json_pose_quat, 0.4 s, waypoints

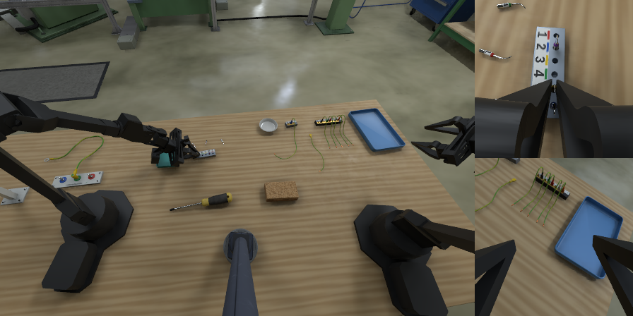R 312 -531 999, 64 38 -67, 69 -68 27, 66. L 322 187 824, 17 -62 -77, -96 -27 0, 4. Camera -90 4 1455, 54 3 -84, 6 -100 0
{"right": {"position": [0.312, -0.531, 0.999], "rotation": [0.034, -0.822, -0.401, -0.403], "gripper": 0.066}, "left": {"position": [0.322, 0.187, 0.824], "rotation": [0.206, 0.749, -0.569, 0.270], "gripper": 0.004}}

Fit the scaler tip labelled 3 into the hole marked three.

{"left": {"position": [0.323, 0.186, 0.834], "rotation": [0.208, 0.747, -0.569, 0.273], "gripper": 0.000}}
